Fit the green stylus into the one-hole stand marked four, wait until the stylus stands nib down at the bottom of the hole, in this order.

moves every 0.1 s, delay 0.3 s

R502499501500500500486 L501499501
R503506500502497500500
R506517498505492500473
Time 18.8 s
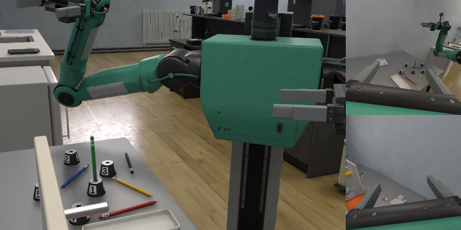C518 R421510483457507410410484541110e414581576 L543542399406507534534504594110e644605423

R507526497507487500500
R508531496509485501486
R508533496510484501500
R509533497510484500486
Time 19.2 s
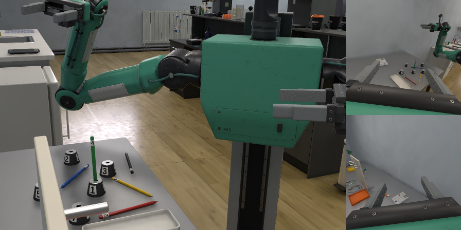C518 R423515482464511407408482534083e414585576 L543542399406507534534503594110e644605422

R509533497510484500500
R509534497510484500500e509515506
R508534497510485500500
R508533498510485500500
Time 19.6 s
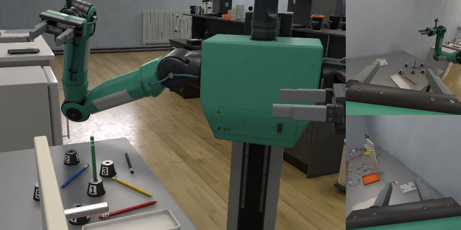C518 R426529480486524404403479509055e419595576 L543542399406507534534503594110e644605422

R509532498510484500500
R509533498510484500500
R508533499510484500500
R508533500509484500500
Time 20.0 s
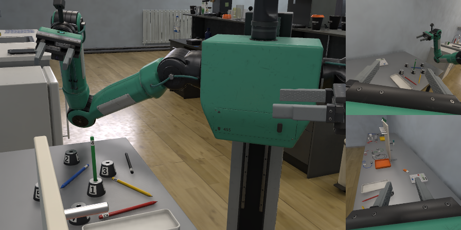C518 R429544479507538408404479484055e422601578 L543542399406507534534503594110e644605422

R508532499509485500500
R508533499510485501500
R509532499510485501500
R509532500510485500500e496490504
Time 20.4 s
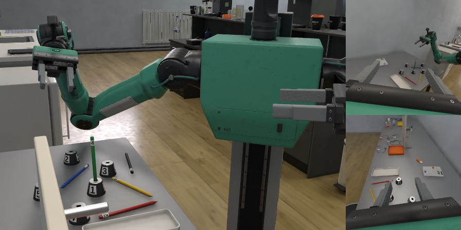C518 R432558478528550418410483459055e424604579 L543542399406507534534503594110e644605422

R510531499510484500500
R510531499510484500500 L502499501
R511530498510485501500
R512529497509485501500
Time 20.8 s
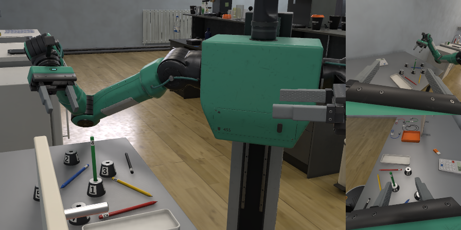C518 R435573477544561434422490438055e424602581 L543542399406507534534503594110e644605422

R514526496508487500500
R514522496506490500500
R511515497503495500500
R505506499501498500500
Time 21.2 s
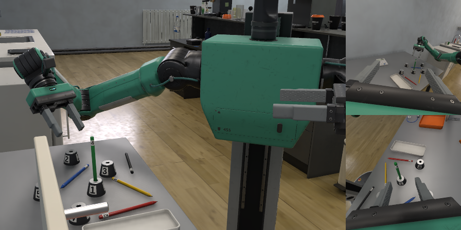C518 R439586476557569455438499422055e420596580 L543542399406507534534503594110e644605422

hold
R501498501
hold
hold
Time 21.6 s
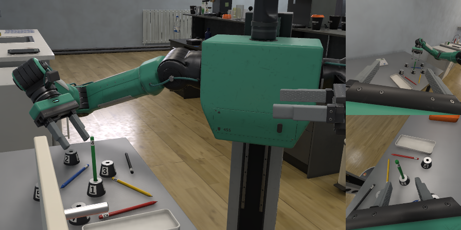C518 R442591474560570462444503417055e419593579 L543542399406507534534503594110e644605422

hold
R503498501
R503497501
hold
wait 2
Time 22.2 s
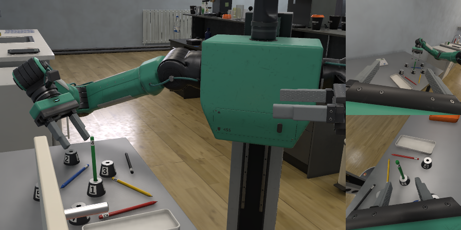C518 R443591475560570462444503417055e418593579 L543542399406507534534503594110e644605422

R512513495
R524526490499500500475
R529532486
R528531485e498497497
R523525488e496493496
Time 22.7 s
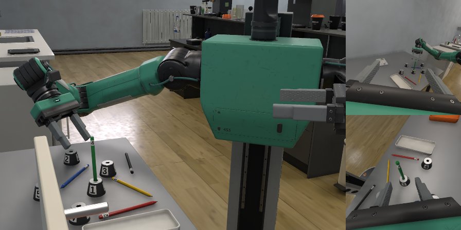C518 R444593474560570462444503417055e419593579 L543542399406507534534503594110e644605422

R517517492e497497495
R509508496
hold
R501499500
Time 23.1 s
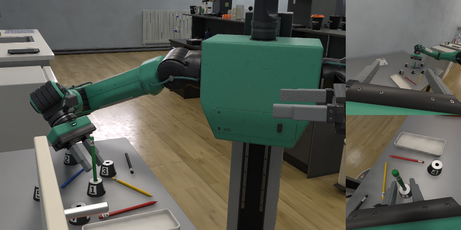C518 R455606468560570462444503417030e418593578 L543542399406507534534503594110e644605422

R501499501500500501470
hold
R501499501500500500500
hold
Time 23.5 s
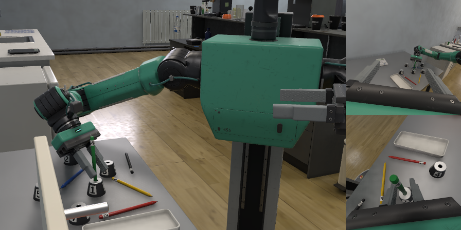C518 R457608466560570461444503417030e418594577 L543542399406507534534503594110e644605422

hold
hold
R501490500
R501481500
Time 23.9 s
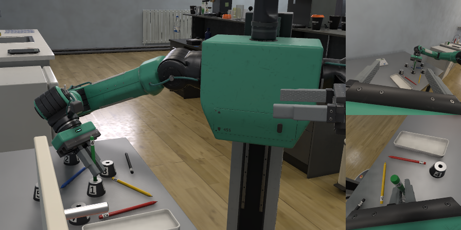C518 R457608466560570461444503417008e418593577 L543542399406507534534503594110e644605422

R502476500
R501475498
R500474488499500500500
R499474476e480449480
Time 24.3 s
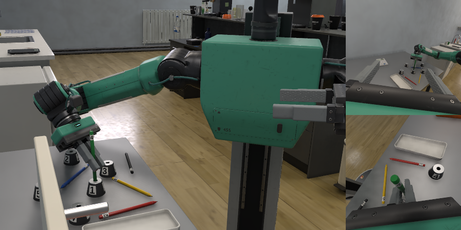C518 R458602466560570461444503417008e417591576 L543542399406507534534503594110e644605422

R498482473e483455478
R497491477499501501500e492488478
R498498481e499521474
R499499481e502532470
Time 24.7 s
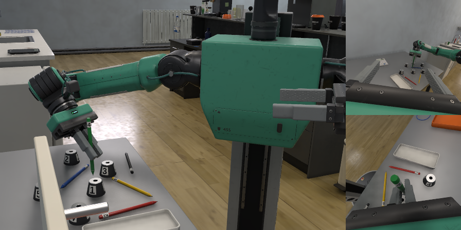C518 R457593459560570462444502417008e412579571 L543542399406507533534503594110e644605422

R499499479e503529468
R499501471499500501500e504527461
R498504463e506527454
R498509467
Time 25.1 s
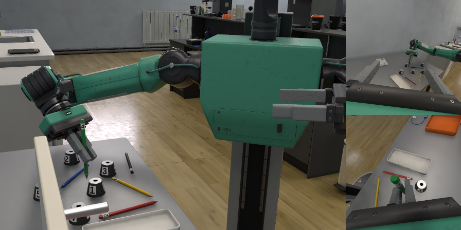C518 R456592449559570461444501417008e410584558 L543542399406507534534503594110e644605422

R499513480500501501500
R500510493
R501503499499500501500
hold
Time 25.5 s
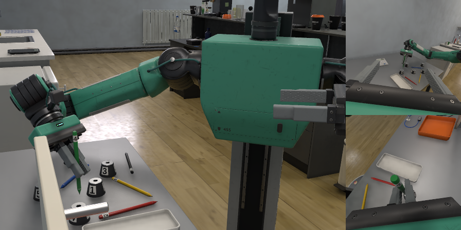C518 R455595437559570461444501417008e412592545 L543542398406507533534503594110e644605423

hold
hold
hold
hold
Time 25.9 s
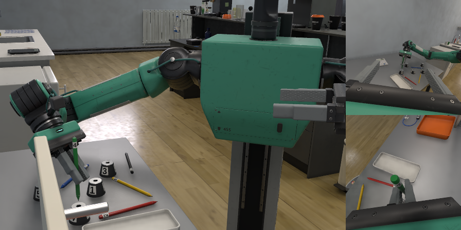C518 R455597436558571460444500417008e413593544 L543542399406507533534504594110e644605423

R500498501
hold
R500499501
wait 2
R502503502
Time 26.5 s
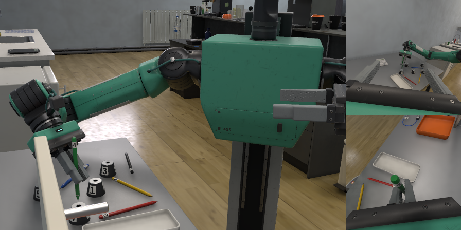C518 R454597436558571460443500418008e413593544 L543542399406507534534503594110e644605423

R502508502
R502511502
R501511501501500501500
R501511501
R501512501
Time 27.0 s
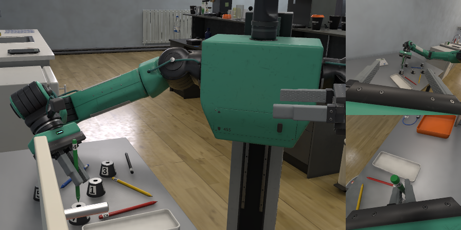C518 R454599436558571460443500418008e413593545 L543542399406507534534503594110e644605423

R501514501
R501513501
R501507501
R501502501
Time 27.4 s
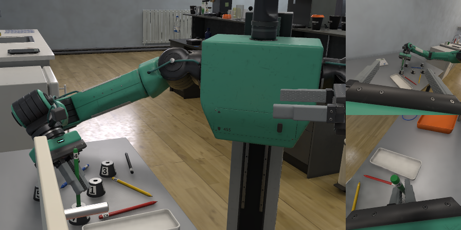C518 R454605436558572461444500417008e413595546 L543542399406507534534503594110e644605423

hold
hold
R501499501500500500532
hold
hold
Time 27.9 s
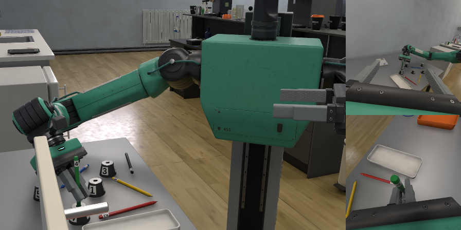C518 R454608436558572460443500418008e414596547 L543542399406507534534504594110e644605423

hold
hold
hold
R496493504500500500515
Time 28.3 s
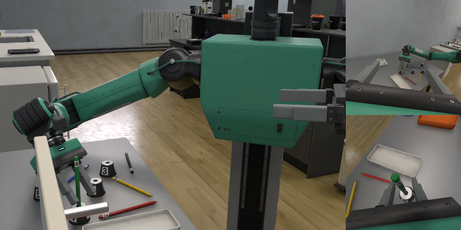C518 R454608436558572461443500418040e414596547 L543542399406507534534503594110e644605423

R488483509
R481472514
R477463518
R478460517
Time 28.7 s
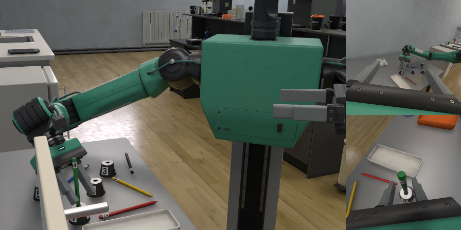C518 R454607437558572461443500418044e413595547 L543542399406507534534503594110e644605423

R482463514
R489474509
R496487505
hold
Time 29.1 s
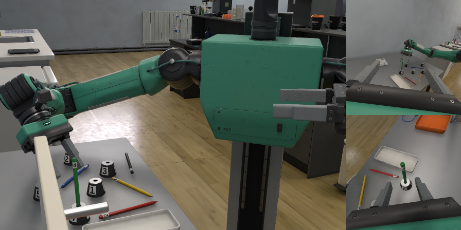C518 R445594443558572460443500418055e410586552 L543542399406507534534504594110e644605423

hold
hold
hold
hold
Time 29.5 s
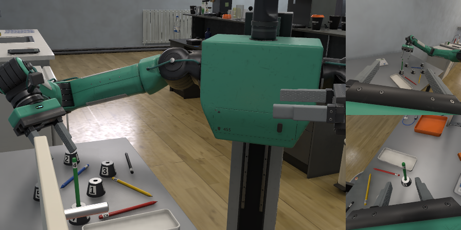C518 R441587445558572461443500418055e409583553 L543542399406507534534503594110e644605423

R502500500
hold
hold
hold
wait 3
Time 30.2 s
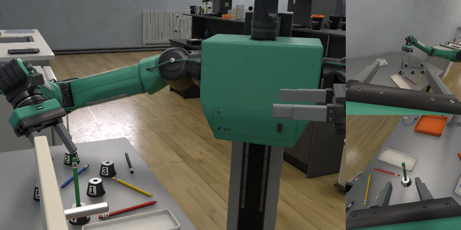C518 R441587445558572461443500418055e410583553 L543542399406507534534503594110e644605423

hold
hold
hold
hold
